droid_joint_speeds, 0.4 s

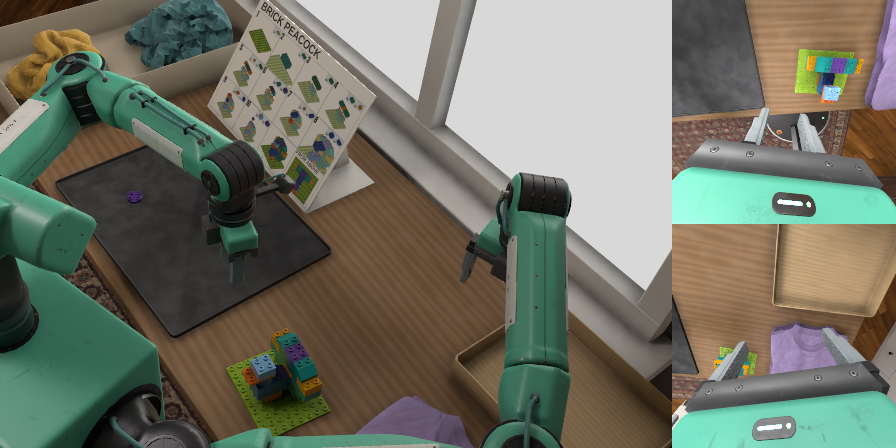R joints 104 57 -88 85 -83 105 -151, 624 -416 279, -1 0 -100, 0 -100 0, 110. L joints 97 14 -79 112 101 -99 68, 423 -38 239, 0 0 -100, -53 -85 0, 43. Torso joints 528. Camera -204 -578 1225, 60 34 -73, 58 -81 10

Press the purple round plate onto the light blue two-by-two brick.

[0.00, 0.00, 0.00, 0.00, 0.00, 0.00, 0.00, 0.00, -0.02, 0.59, -0.09, 0.17, -0.03, 0.04, -0.61, 0.61, 0.001]
